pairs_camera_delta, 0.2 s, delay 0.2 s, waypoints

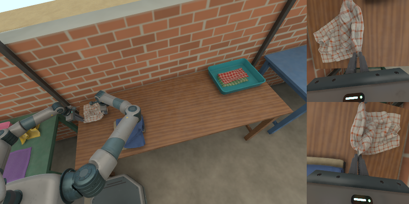R -432 96 1311, -12 54 83, -22 -83 51, 4. L -640 158 1298, 27 44 86, 29 81 -51, 11. Base. Camera 1198, -11 -55 -83

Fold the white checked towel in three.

R: position x=-2 y=-6 z=-8 rotation rx=-0.4 ry=-0.1 rz=+0.1 grip=-1 | L: position x=-2 y=-6 z=-7 rotation rx=-0.4 ry=+0.4 rz=-0.4 grip=-4 | base forward=+0 left=+0 turn_left=+0.0
